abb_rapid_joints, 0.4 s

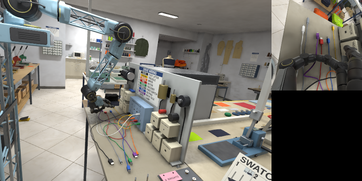R joints 4 90 13 117 -27 -58 7, 518 229 65, 46 52 -72, 86 -5 51, 0, tips 0 -12 159, 30 95 176, 0 6 160, -30 106 171. Torso joints 947. Base. Camera 230 -982 565, 43 87 -24, 90 -41 11
MoveAbsJ [3.9,90.4,13.0,117.1,-26.6,-57.6,7.4], vmax, fine, tool0;
g_MoveTo 0.0;
Set_thumb [0.0,-11.7,158.7];
Set_index [30.3,94.6,176.3];
Set_middle [0.0,6.0,160.3];
Set_ring [-30.3,106.2,171.5];
Set_torso [947.1];
Set_base [0.0,0.0,0.0];

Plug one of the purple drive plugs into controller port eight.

MoveAbsJ [6.0,90.0,13.5,115.0,-28.9,-48.5,12.7], vmax, fine, tool0;
Set_thumb [0.0,7.3,145.5];
Set_index [30.3,94.9,176.5];
Set_middle [0.0,-22.4,138.0];
Set_ring [-30.3,107.4,170.5];
